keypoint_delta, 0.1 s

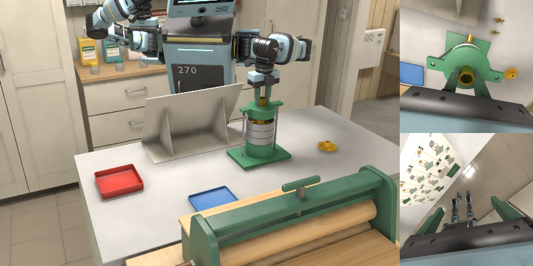R -233 396 1588, 0 100 0, -98 0 18, 110. L 227 552 1352, 0 100 0, 91 0 42, 32. Base. Camera 794, -1 45 89, 100 2 0

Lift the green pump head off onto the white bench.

R499500502 L507459504472500485530500512 B500500500
